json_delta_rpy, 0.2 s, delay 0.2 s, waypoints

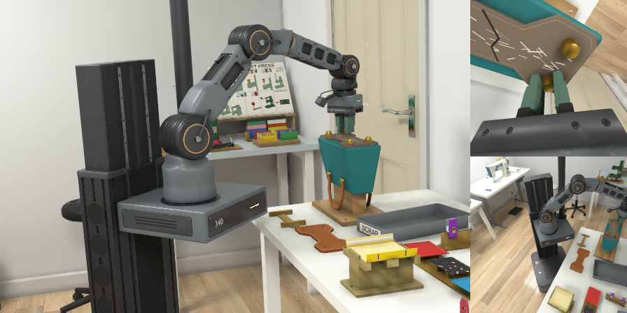R 289 494 241, 0 1 -100, -99 16 0, 17. Base. Camera 1114 -1377 543, -54 82 -18, 84 54 -6

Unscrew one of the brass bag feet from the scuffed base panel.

{"arm": {"position": {"x": -0.1, "y": 0.0, "z": -0.1}, "rotation": {"roll": -1.0, "pitch": -0.8, "yaw": 55.7}, "grip": 0.00}, "base": {"forward": 0.2, "left": 0.0, "turn_left": 0.0}}
